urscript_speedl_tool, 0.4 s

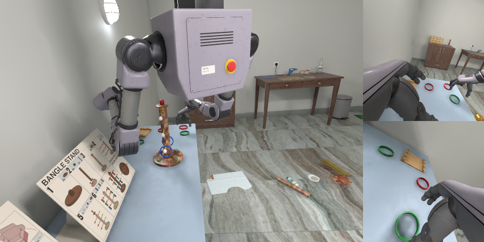R -23 540 1333, 0 100 0, -85 0 53, 84, tips 15 -3 125, 25 96 125, 5 97 125, -11 40 66, -27 38 59. L -294 348 1110, 69 67 27, 28 10 -95, 84, tips 14 3 124, 25 -96 126, 5 -97 125, -11 -40 66, -27 -38 59. Base. Camera 1380, -3 36 93, 100 7 0

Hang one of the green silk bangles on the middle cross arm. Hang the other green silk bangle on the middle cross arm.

speedl(in_tool([0.000, -0.001, 0.030, 0.00, 0.00, 0.00]), a=5) # right
rq_move(31) # right
set_thumb([0.000, 0.000, 0.000]) # right
set_index([0.000, 0.000, 0.000]) # right
set_middle([0.000, 0.000, 0.000]) # right
set_ring([0.000, 0.000, 0.000]) # right
set_little([0.000, 0.000, 0.000]) # right
speedl(in_tool([-0.021, 0.003, 0.020, 0.00, 0.00, 0.00]), a=5) # left
rq_move(32) # left
set_thumb([0.000, 0.000, 0.000]) # left
set_index([0.000, 0.000, 0.000]) # left
set_middle([0.000, 0.000, 0.000]) # left
set_ring([0.000, 0.000, 0.000]) # left
set_little([0.000, 0.000, 0.000]) # left
set_base([0.000, 0.000, 0.000])
